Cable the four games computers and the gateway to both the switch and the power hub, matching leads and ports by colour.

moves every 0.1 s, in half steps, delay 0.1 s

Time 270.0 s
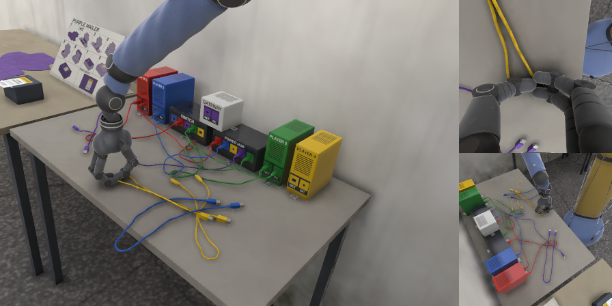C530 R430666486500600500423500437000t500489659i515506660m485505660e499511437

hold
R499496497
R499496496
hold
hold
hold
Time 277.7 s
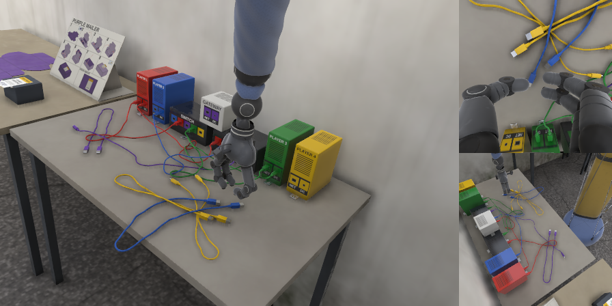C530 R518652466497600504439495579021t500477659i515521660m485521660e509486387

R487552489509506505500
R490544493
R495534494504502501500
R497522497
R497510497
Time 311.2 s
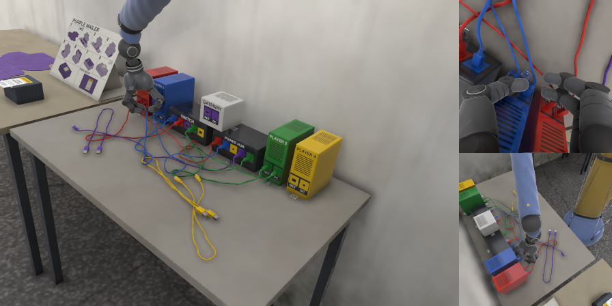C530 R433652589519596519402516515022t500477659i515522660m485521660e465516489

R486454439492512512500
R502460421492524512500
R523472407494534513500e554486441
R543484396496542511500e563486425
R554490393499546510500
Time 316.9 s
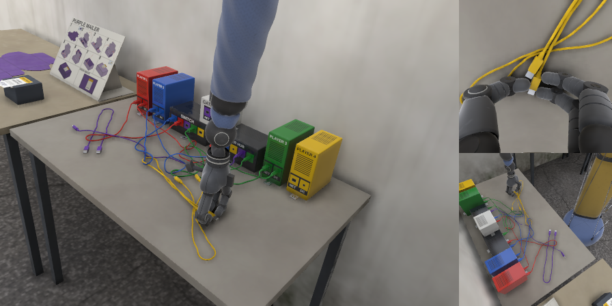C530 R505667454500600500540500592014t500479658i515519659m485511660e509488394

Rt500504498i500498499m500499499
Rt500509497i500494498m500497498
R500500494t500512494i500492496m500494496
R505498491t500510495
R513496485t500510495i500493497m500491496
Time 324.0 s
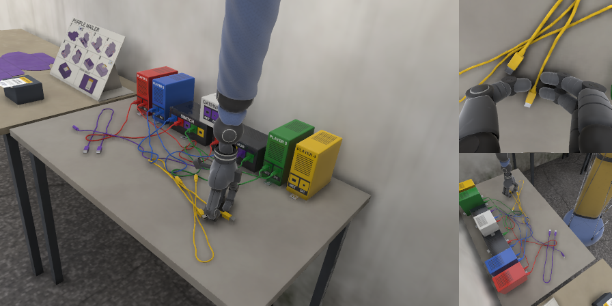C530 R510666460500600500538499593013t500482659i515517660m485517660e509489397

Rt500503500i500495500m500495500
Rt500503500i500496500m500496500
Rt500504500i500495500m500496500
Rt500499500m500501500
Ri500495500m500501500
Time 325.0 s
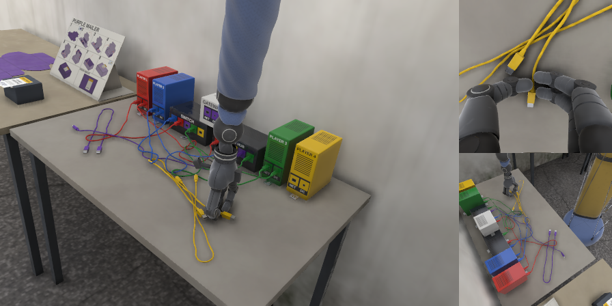C530 R510666459500600500538500593003t500484659i515506660m485512660e509489396

R497468497t500515492i500491493m500489494
R499462497t500515491i500489493m500488494
R499462497t500512493i500490495m500490495
R498464499t500509495i500492496m500494497
R498470499t500505498i500495498m500497499
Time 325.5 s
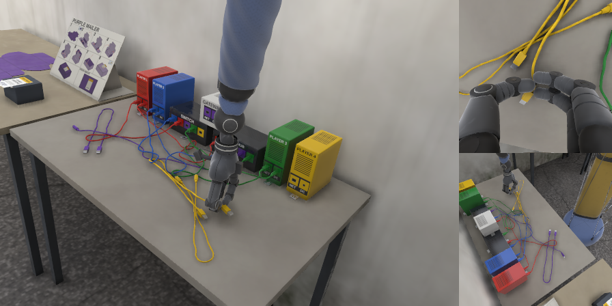C530 R510659459500600500538499593000t500488657i515505659m485507658e509485391

R499476497i500494498
R498486499t500506497
Rm500496498
hold
hold
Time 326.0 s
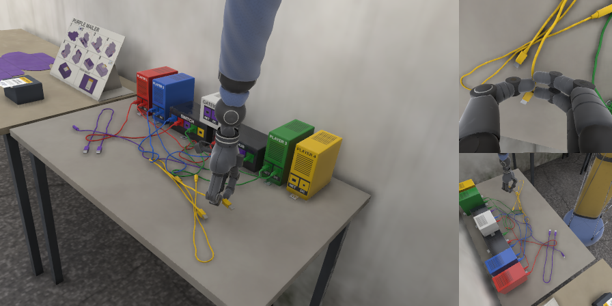C530 R510654459500600500538500593000t500488658i515505660m485508659e509483389

R494488506500492500500
R486478519501482498500
R473462538499468497500
R464450556499456496500
R453444575499444496500t500508496i500493496m500495497
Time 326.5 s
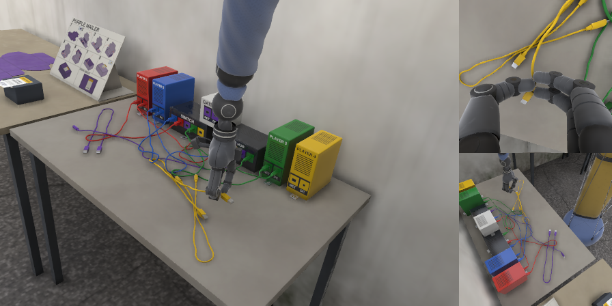C530 R508651463501600500526500597000t500488658i515505660m485508659e509483389

R445446588498436493500t500509495i500492496m500494497
R440460599498432493500t500510494i500491495m500492496
R439474602495430494500t500512493i500490494m500491495
R436488604495432494500t500513492i500488493m500490494
R435494607495430494500t500514491m500489494
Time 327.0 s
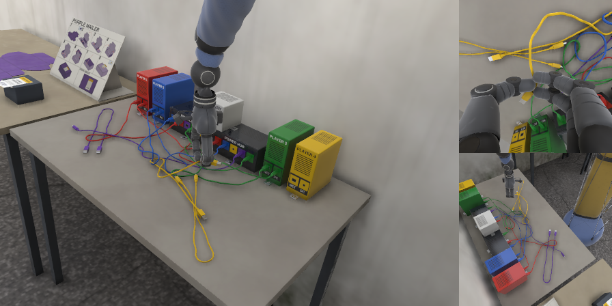C530 R495640486506600501470501595000t500488658i515505660m485507659e509488401

R435502607494432492500i500487492
R435506606494432492500t500515491e475546612
R434518603494432494500
R439526602494430494500
R446540592494438494500i500486492
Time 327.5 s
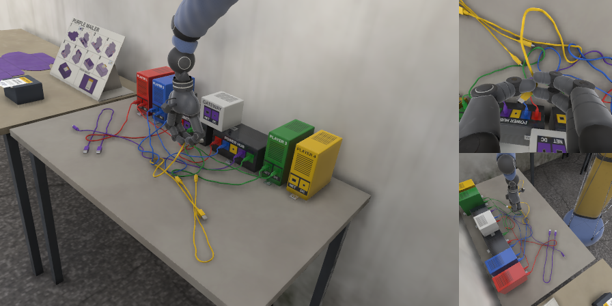C530 R479641514511599501421508561000t500489659i515505660m485506660e504500426

R463546577495450494500t500515490
R480544559497466495500m500489493
R493534542499478496500
R503522524e484512533
R505512510e490508520
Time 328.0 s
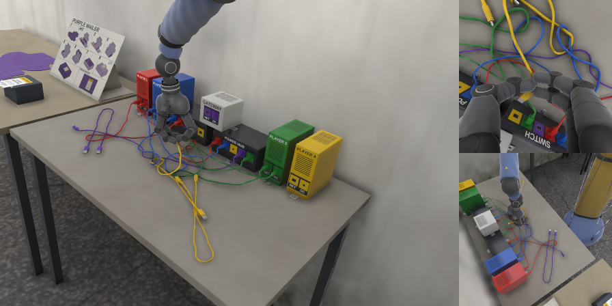C530 R471652534515599501404514524000t500489659i515505661m485506660e495511447

R503502503t500512493i500488494m500492495
R498498499500500500500t500508495i500491496m500494497
Rt500507495i500492496m500495497
Rt500508495
hold
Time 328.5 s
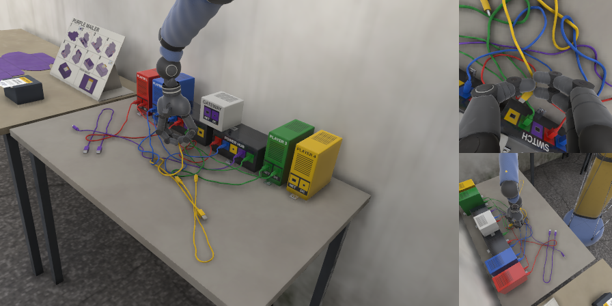C530 R472654536515599501404515523000t500489659i515505661m485506660e494511450

hold
hold
R507496504500496500500
R514496515501492503500
R527496527501488504500
R535494534501486504500
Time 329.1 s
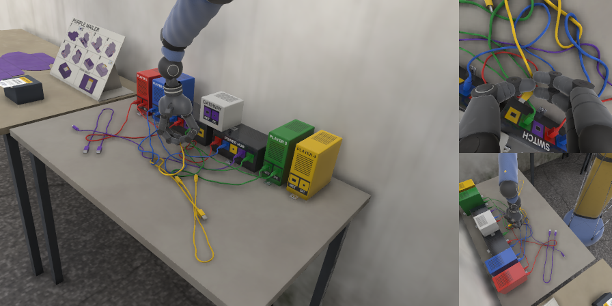C530 R473654537515599501403514520000t500489659i515505661m485507660e494511450

R533494535501488504500
R525496529501492503500
R515498519504496501500
R508498513504498501500
R506498506503500503500
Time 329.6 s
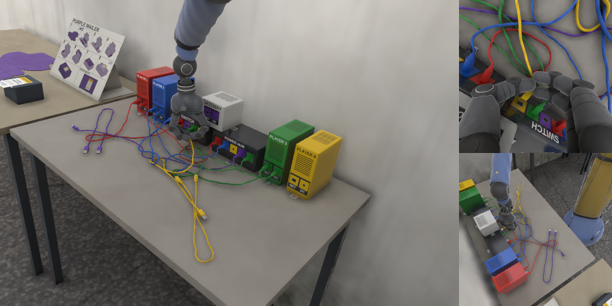C530 R481655545511599503401510512000t500488659i515505661m485507660e493511452

R505498506505500504500
R503498505508500500500
R503498503511500497500
R503496503511500497500t500509494i500491495m500493496
R504496501509500499500t500511493i500490494m500492495
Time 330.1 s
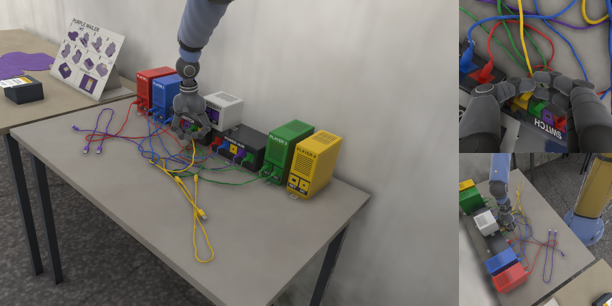C530 R482655547510599508401509512000t500489659i515505661m485507660e494511449

R501496503506500500500t500512492i500489493m500491494
Rt500513491i500488492m500490493
Rt500515490i500487492m500488493
Ri500486492
Rt500517488i500484490m500486491
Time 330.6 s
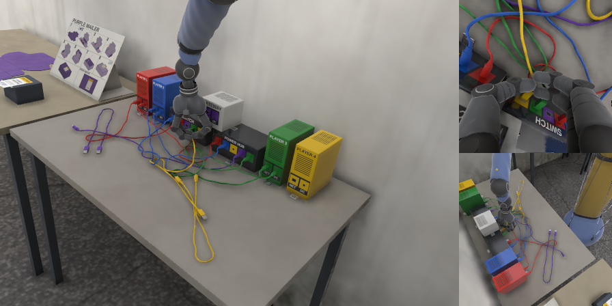C530 R482655548510599513401509512000t500489659i515505661m485507660e496511447

R502496501504502495500t500518487i500483489m500485490
R504496501505502491500t500519487
R507496504508502488500
R508496507509500486500
R512496510507502490500
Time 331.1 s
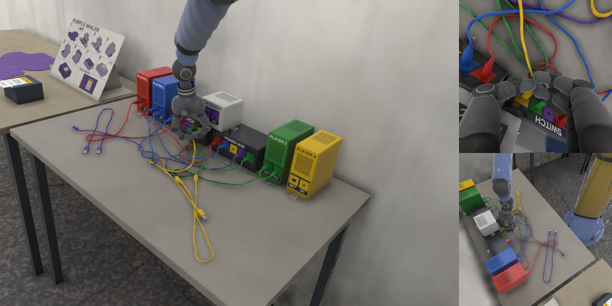C530 R483655548515598516402513512000t500490659i515505661m485507661e496511446

R514494515504502495500
R517494518t500518486m500483489
R519496521
R517496518
R519496521
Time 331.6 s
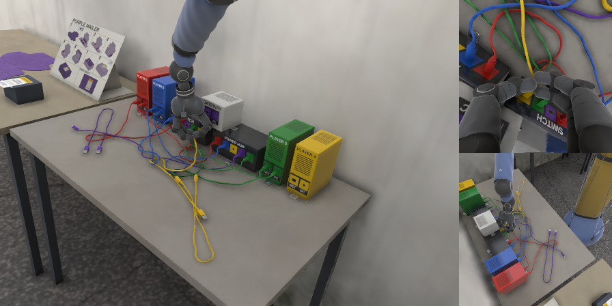C530 R484655549519596518402517512000t500491659i515506661m485509661e496511447

hold
Rt500517487
hold
hold
R510496509t500514489i500484491m500484491
R502496501t500503494i500496495m500495495
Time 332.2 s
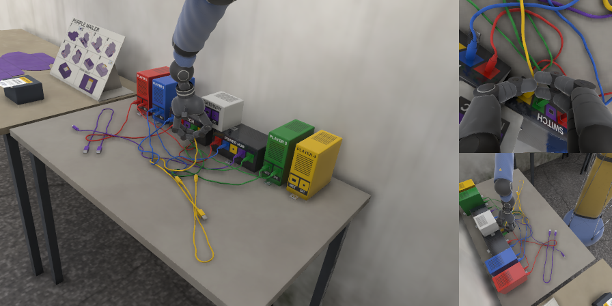C530 R484655549519596519402517512000t500491659i515507661m485510661e496512447

R501496498t500491499i500510498m500508498
R499496497t500486502i500515500m500512500
R497492497t500484503i500517501m500514501
R494492494t500489501i500513501m500513501
R492494493t500497499i500504500m500510501
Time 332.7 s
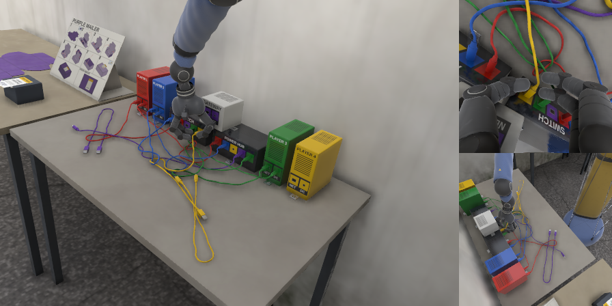C530 R484655549519596519402517513020t500477660i515521660m485518659e496511446

R494496494t500501499i500499500m500507501e498496508
R495498494m500504502
hold
Rt500501500
Rm500501501
Rm500500501
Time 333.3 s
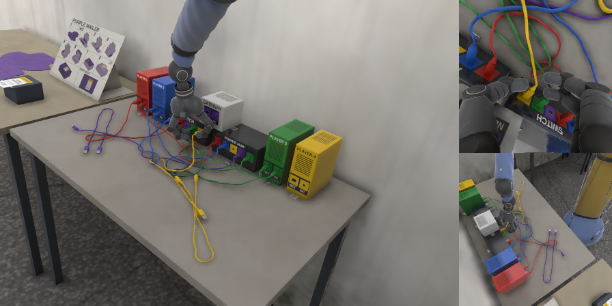C530 R484655548520596518402517514024t500477658i515522660m485525660e496510446

Rm500499501
Rm500499501
R497494497m500498501
R495488494
R490476486497500501500
R484464478495500503500m500499499
R478456464492494506500m500499499
R479454445489488509500
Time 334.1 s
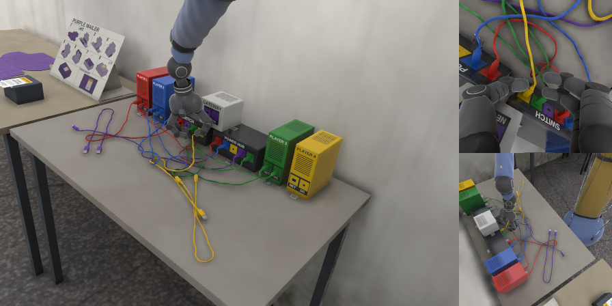C530 R482651546519597517402516513023t500477659i515522660m485523661e497508444

R492458426484476510500
R505466411482462509500
R521478400483450507500
R533490395486442506500
R540502393487438507500
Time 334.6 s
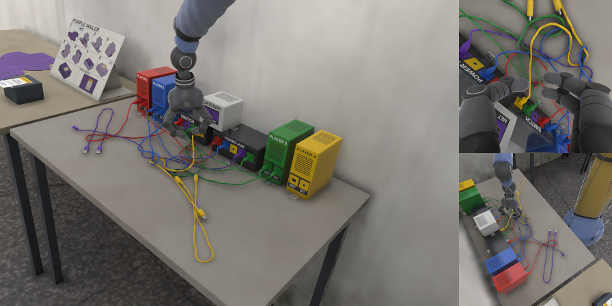C530 R481642527509599508402510486022t500477659i515522660m485522660e503501430

R539508395487440507500
R536512406490446505500
R530514419492452506500
R519510439494464505500
R512504462497478503500
